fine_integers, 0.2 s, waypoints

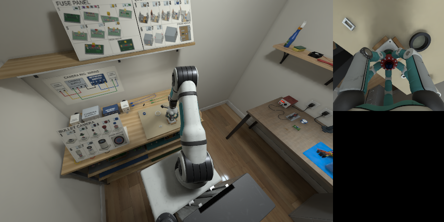R 557 -183 80, 0 0 -100, -15 -99 0, 35, tips 0 -25 145, 25 -8 146, 16 21 146, -15 21 146, -23 -7 146. Base. Camera 12 151 952, 56 -28 -78, -45 -89 0
55659,-18301,8049,-31300,2373,-20,3519,0,-2467,14544,2496,-784,14643,1584,2107,14628,-1528,2073,14579,-2286,-725,14592,0,0,0

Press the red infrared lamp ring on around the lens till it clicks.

55659,-18239,8139,-31297,2371,-18,2051,0,-861,13722,-186,8,13140,-125,-63,13134,47,13,13195,294,153,13018,-22,2,0
